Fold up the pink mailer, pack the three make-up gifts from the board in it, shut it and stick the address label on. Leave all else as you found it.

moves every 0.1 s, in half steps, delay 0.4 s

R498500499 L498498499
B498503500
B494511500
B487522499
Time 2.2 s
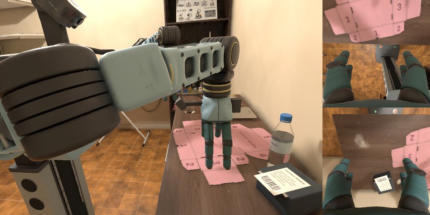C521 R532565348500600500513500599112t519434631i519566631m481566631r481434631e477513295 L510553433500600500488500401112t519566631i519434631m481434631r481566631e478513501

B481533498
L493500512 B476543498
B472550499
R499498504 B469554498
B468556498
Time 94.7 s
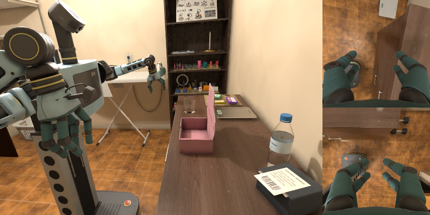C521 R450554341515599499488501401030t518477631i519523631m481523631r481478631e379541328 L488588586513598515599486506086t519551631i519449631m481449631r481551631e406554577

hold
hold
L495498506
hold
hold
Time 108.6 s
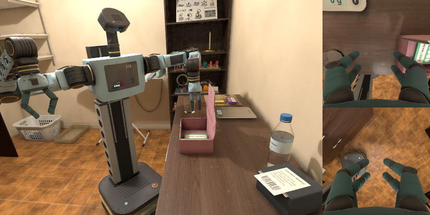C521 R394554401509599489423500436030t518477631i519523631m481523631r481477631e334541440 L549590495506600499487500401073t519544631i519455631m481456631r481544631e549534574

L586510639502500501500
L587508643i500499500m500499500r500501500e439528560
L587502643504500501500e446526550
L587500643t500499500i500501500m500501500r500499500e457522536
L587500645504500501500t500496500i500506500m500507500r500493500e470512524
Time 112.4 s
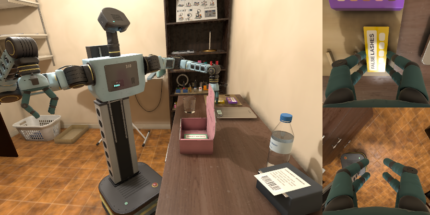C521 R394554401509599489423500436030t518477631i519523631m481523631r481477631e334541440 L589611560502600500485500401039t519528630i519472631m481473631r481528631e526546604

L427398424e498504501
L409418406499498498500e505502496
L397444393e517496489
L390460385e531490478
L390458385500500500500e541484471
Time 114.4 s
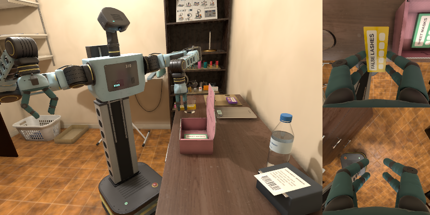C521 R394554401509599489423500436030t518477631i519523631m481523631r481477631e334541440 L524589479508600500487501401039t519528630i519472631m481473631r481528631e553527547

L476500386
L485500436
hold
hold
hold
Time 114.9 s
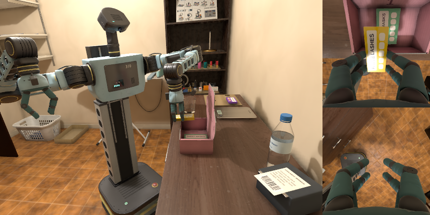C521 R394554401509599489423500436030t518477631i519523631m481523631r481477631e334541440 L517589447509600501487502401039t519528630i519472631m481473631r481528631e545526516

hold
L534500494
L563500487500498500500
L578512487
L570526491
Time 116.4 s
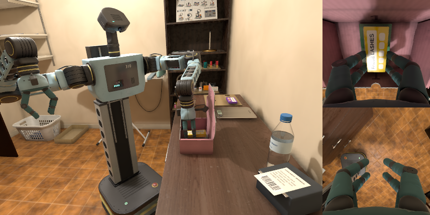C521 R394554401509599489423500436030t518477631i519523631m481523631r481477631e334541440 L530608441509600500488501401039t519528630i519472631m481473631r481528631e545536514

Lt500503500i500497500m500497500r500503500
Lt500504500i500496500m500496500r500504500
Lt500503500
hold
Lm500497501r500503501
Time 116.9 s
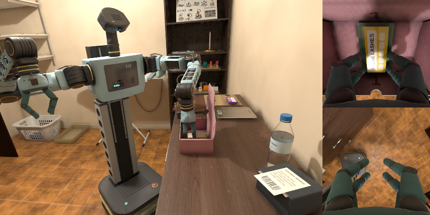C521 R394554401509599489423500436030t518477631i519523631m481523631r481477631e334541440 L530610441509600499488500401042t519529630i519471631m481471630r481529630e545536514

Lm500497501r500504501
Lm500496501
hold
Lr500504501
Lm500496500
hold
Lr500504500
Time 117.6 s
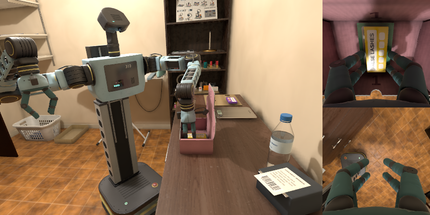C521 R394554401509599489423500436030t518477631i519523631m481523631r481477631e334541440 L530610441508600499488500401049t519532630i519468631m481469631r481532631e545536514

L499476502
L494426502e499460502
L484392517r500501500
L470388547i500499500m500501500r500499500
L461414585500496500500t500501500
L463448620500488500500
L470472645501480502500t500502500i500498500m500499500r500501500
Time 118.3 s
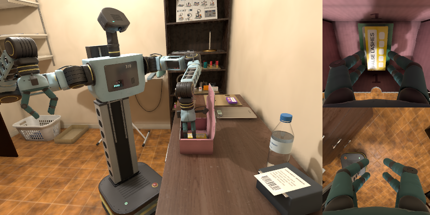C521 R394554401509599489423500436030t518477631i519523631m481523631r481477631e334541440 L530604441509600499488500401049t519532630i519468631m481466631r481535631e545532515

L483486660501470502500t500502500r500501500
L496492666501458504500t500503500i500497500m500497500r500502500
L508494667501446504500t500503500
L526496663501436504500t500504500i500496500m500496500r500503500
L548498655501428504500t500503500e483526672
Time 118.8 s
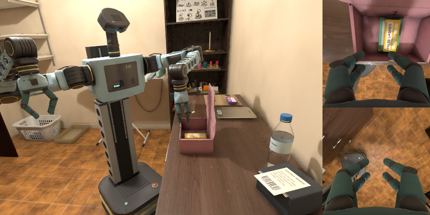C521 R394554401509599489423500436030t518477631i519523631m481523631r481477631e334541440 L524590460509600498494499400051t519534630i519466631m481466631r481535631e551526533

L574496641501424504500t500503500i500496500m500497500r500504500
L596486624501424504500t500502500
L612474608501432504500t500502500i500497500m500498500
L622458595501444502500t500502500r500502500
L628464587502454501500t500502500i500498500m500498500r500502500
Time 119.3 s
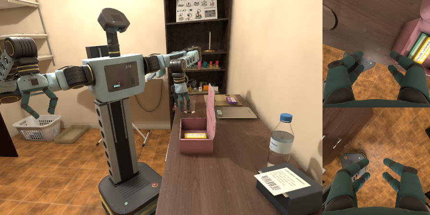C521 R394554401510599489423501436030t518477631i519523631m481523631r481477631e334541440 L529589492507600500534497406059t519538630i519463631m481462631r481537631e551531567

L632484584502460501500t500501500
L633514581502462499500t500502500i500498500m500498500r500502500
L633540581502462499500t500501500
L633544581500462500500t500502500i500498500m500498500r500502500
L638532584500460500500t500501500
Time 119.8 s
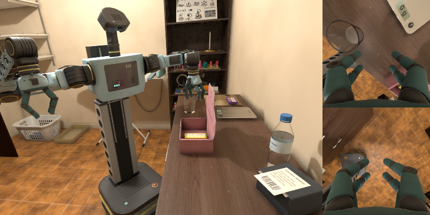C521 R394554401509599489423500436030t518477631i519523631m481523631r481477631e334541440 L552583512504600502569498428065t519541630i519459631m481460631r481540631e542537587

L640516585499460498500t500502500i500498500m500497500r500502500
L643508587501460498500t500501500
L643502587501460498500t500502500i500498500r500502500
L643502587501460498500t500502500
L643500587499460498500t500502500i500498500m500498500r500502500
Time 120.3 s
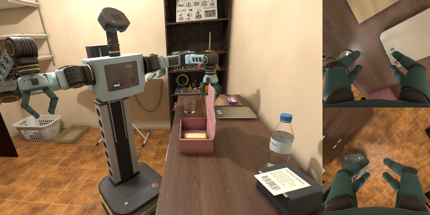C521 R394554401509599489423500436030t518477631i519523631m481523631r481477631e334541440 L576589525502600502584500446069t519543630i519458631m481458631r481542631e539539591

Re499500498 L642502585499460498500r500502500e545478426
L617500571499466498500e540478423
L575498548
L535496525503488495500
hold
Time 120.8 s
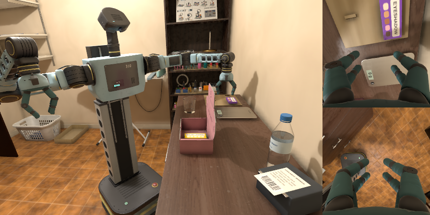C521 R394554401509599489423500436030t518477631i519523631m481523631r481477631e334541440 L605590542500600502596501471073t519545630i519456631m481456631r481544631e543537586

hold
L501498502
hold
hold
L495534504
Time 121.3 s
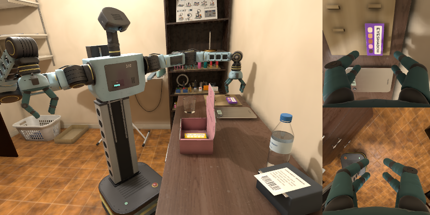C521 R394554401509599489423500436030t518477631i519523631m481523631r481477631e334541440 L620590550500600502599500486074t519545630i519455631m481455631r481545631e549534576

L492566507t500500501
L490592509
L492594509t500498500i500502500m500502500r500498500
L493582506t500494500i500507500m500508500r500492500
L495564504t500498500i500502500m500502500r500497500
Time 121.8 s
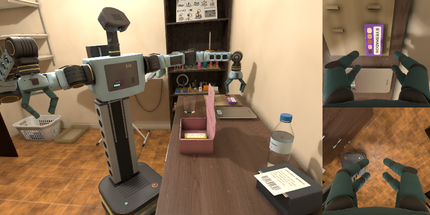C521 R394554401509599489423500436030t518477631i519523631m481523631r481477631e334541440 L621593551501600503599500486074t519545630i519455631m481455631r481545631e548535576

L496538501r500499500
Lt500501500
hold
Lt500495500i500505500m500506500r500495500
hold
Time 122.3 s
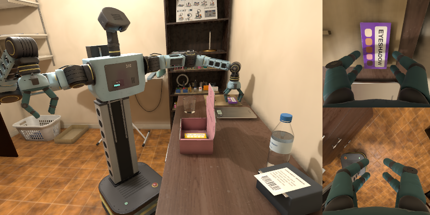C521 R394554401509599489423500436030t518477631i519523631m481523631r481477631e334541440 L620610552500600503599500486067t519542631i519458631m481459631r481541631e549539575

Lt500495500i500505500
Lt500495500i500505500m500505500r500495500
Lt500495500i500505500m500505500r500495500
Lt500495500i500505500m500505500r500495500
Lt500499500i500502500m500502500r500498500
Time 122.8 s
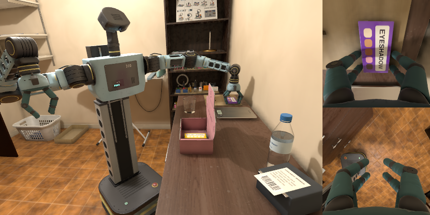C521 R394554401509599489423500436030t518477631i519523631m481523631r481477631e334541440 L619611552501600503599500486063t519539631i519460631m481461631r481539631e549539575

Lt500496499i500508499m500507499r500493499
Lt500492498i500514498m500514498r500487498
Lt500490498i500517497m500517497r500484497
Lm500516498
hold
Li500515498r500485498
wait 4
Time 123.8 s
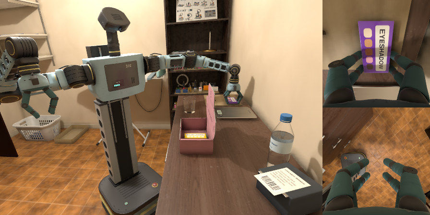C521 R394554401509599489423500436030t518477631i519523631m481523631r481477631e334541440 L619611552501600503599500486053t519534630i519465631m481466631r481535631e549539575

L498498501500502500500
hold
hold
L496496501500500500500
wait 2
L498498501
L498486499
L495462497
L480432489500504500500
